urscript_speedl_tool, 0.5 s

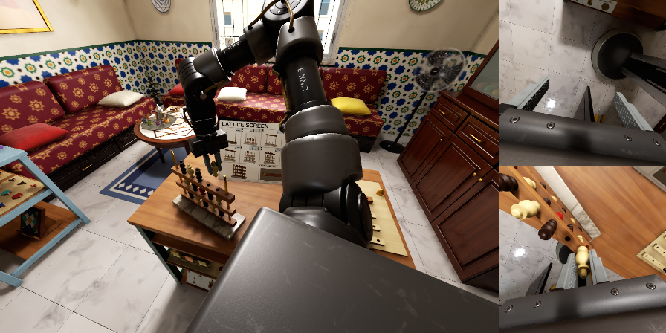R -120 398 464, 8 99 -12, 85 -1 53, 22. L -329 363 -8, 0 100 0, 96 0 -27, 110. Base. Head -62 40. Camera 1441, 0 64 77, 100 0 0

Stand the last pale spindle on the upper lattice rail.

speedl(in_tool([0.012, -0.040, 0.014, 0.01, 0.00, 0.00]), a=5) # right
rq_move(254) # right
speedl(in_tool([0.000, 0.000, 0.000, 0.00, 0.00, 0.00]), a=5) # left
rq_move(0) # left
set_base([0.000, 0.000, 0.000])
set_head([0.00, 0.00])
